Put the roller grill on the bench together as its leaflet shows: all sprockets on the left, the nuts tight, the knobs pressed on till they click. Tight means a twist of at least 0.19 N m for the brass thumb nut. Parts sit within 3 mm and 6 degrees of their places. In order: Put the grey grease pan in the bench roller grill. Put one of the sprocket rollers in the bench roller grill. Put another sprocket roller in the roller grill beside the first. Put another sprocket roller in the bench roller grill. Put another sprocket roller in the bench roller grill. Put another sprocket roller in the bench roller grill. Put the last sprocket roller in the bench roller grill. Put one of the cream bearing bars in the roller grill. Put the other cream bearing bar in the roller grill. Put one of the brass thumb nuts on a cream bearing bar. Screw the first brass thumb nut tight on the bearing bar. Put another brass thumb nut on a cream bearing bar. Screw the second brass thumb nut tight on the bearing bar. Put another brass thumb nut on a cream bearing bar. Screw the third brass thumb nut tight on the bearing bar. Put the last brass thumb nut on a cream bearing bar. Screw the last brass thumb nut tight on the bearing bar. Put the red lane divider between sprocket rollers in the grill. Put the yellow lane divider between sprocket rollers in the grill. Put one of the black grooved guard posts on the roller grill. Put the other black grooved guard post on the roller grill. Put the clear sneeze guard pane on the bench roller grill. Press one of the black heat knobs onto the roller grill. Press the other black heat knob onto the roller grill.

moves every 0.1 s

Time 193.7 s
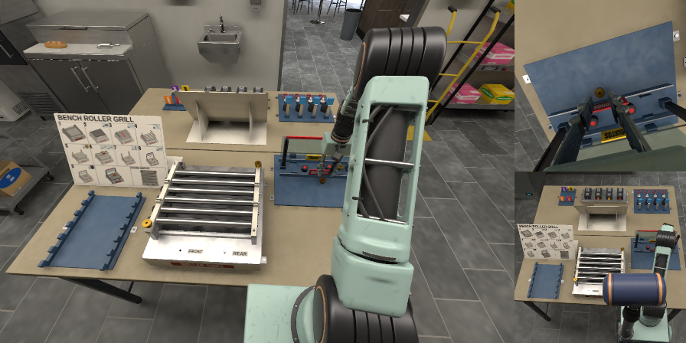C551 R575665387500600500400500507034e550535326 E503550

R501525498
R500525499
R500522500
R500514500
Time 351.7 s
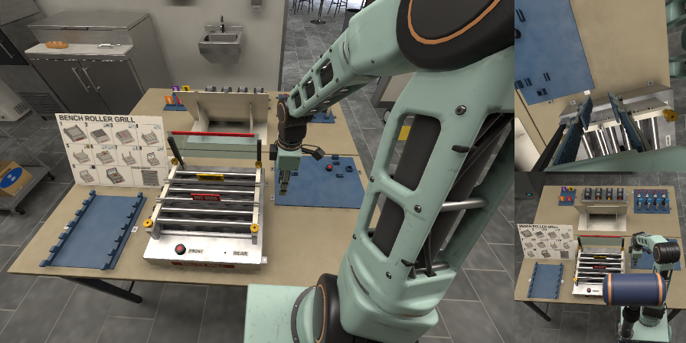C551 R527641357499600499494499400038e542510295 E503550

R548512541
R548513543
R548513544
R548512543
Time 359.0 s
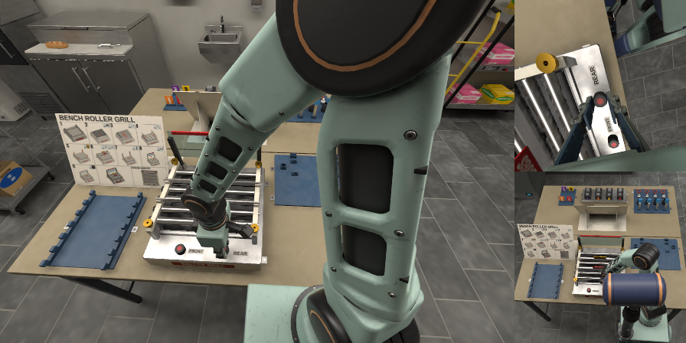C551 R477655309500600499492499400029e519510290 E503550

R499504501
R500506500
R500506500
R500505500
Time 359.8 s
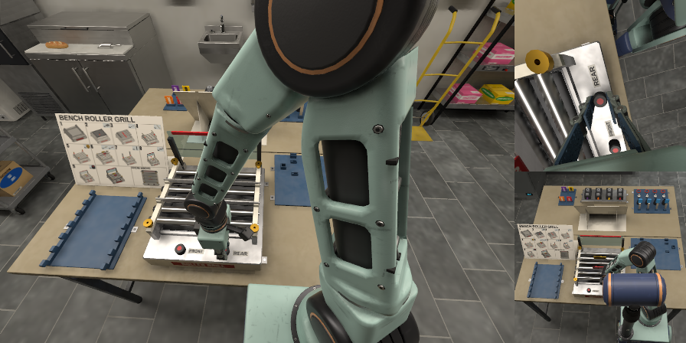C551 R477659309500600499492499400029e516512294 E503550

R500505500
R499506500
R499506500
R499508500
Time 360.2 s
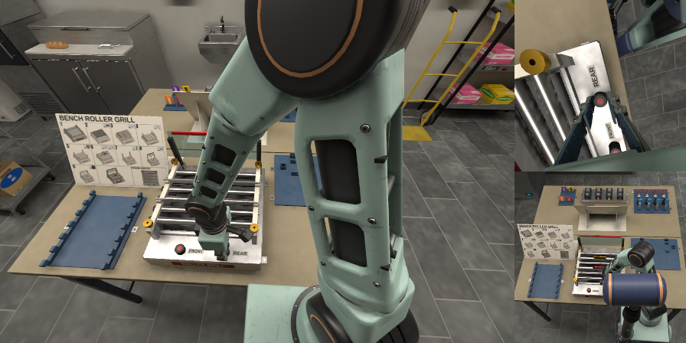C551 R476661309500600500493500400029e514513295 E503550

R499510500
R499500500
hold
hold
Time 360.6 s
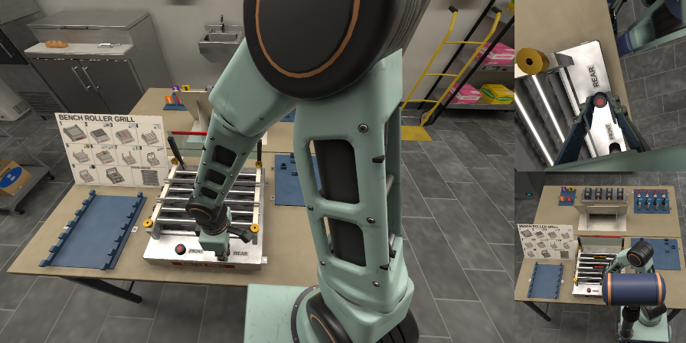C551 R477661309500600500492500400029e514513294 E503550

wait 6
R500500500
hold
hold
hold
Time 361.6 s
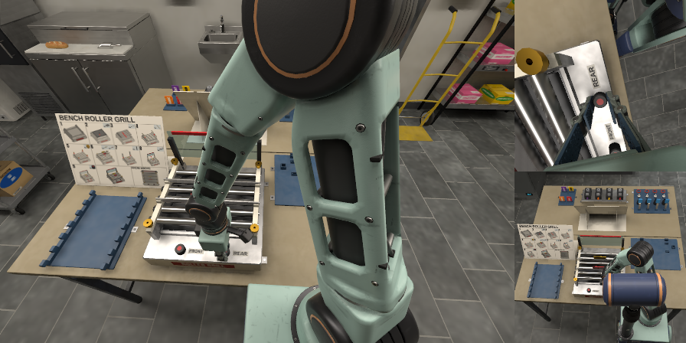C551 R477662309500600500493500400029e514513295 E503550

R500500500500500500510
R500500500500500500509
hold
hold
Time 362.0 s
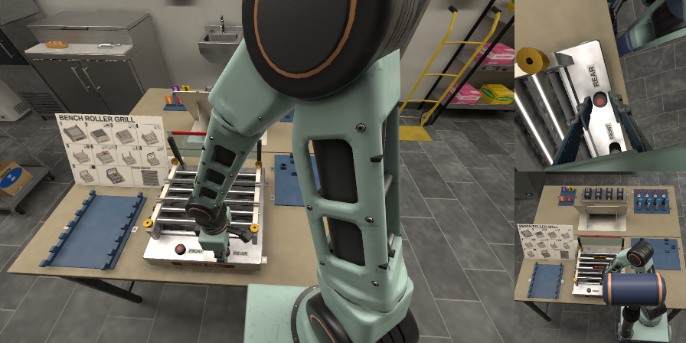C551 R477661309500600500493500400038e514513295 E503550

R501494500
R500480500
R504466502
R512458508500500500503
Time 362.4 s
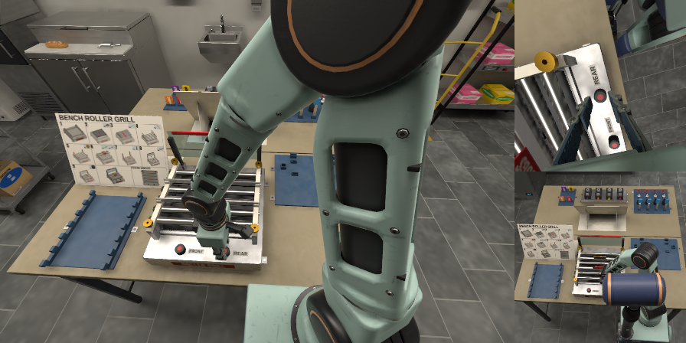C551 R477653309500600500492500400038e520509289 E503550

R523458516500500500506
R534467523
R542475528500500499504
R543480529
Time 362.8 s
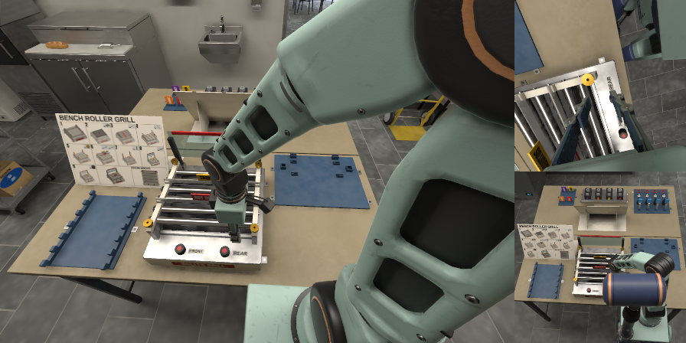C551 R490638318499600500493500400048e530504273 E503550

R544479530499500499504
R544479529
R544479530500500499504
R544479530
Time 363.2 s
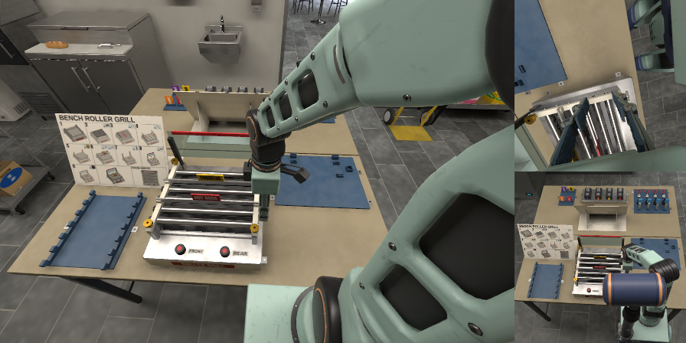C551 R509629331499600500493500400055e533503267 E503550

R541480529501500499503
R535484524
R528487519
R520491514
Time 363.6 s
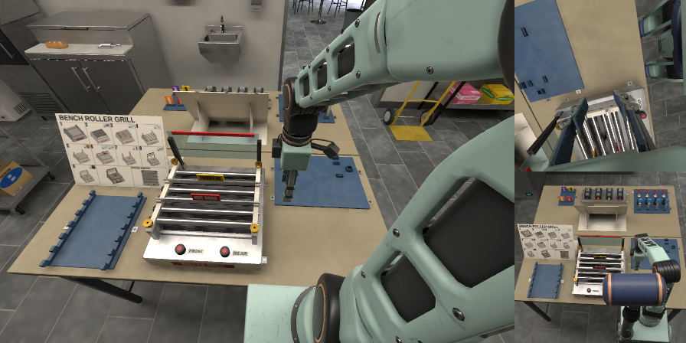C551 R525622341499600500493500400058e535503268 E503550

R513494510
R508496506
R505498503
R502499501500500500500
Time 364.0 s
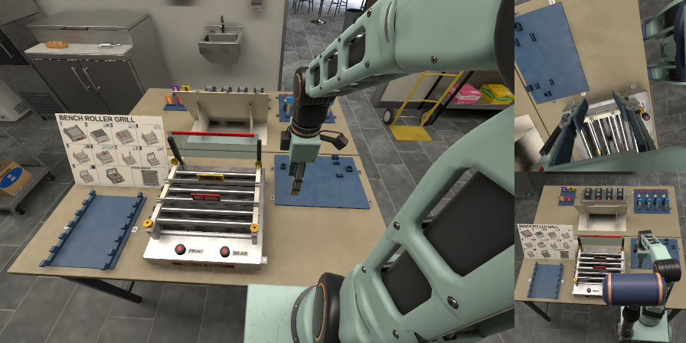C551 R529620344500600500493500400058e536503269 E503550

hold
hold
R500500500
hold
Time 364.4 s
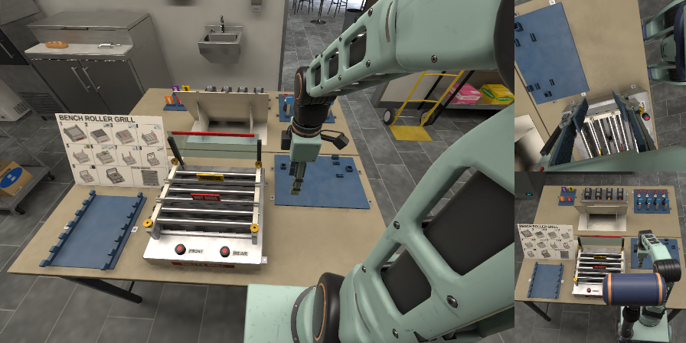C551 R530619344499600500493500400058e536503269 E503550

hold
hold
hold
hold
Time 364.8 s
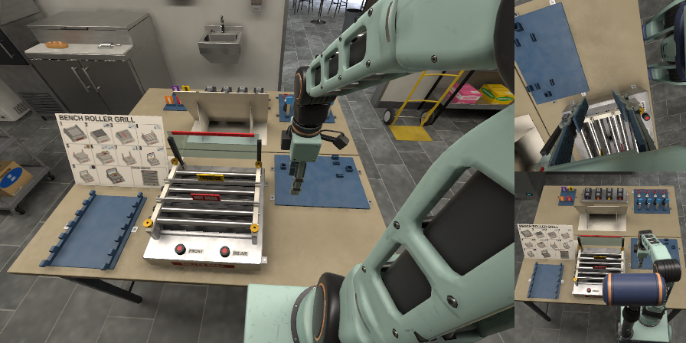C551 R530619344500600500493500400058e536503269 E503550

done
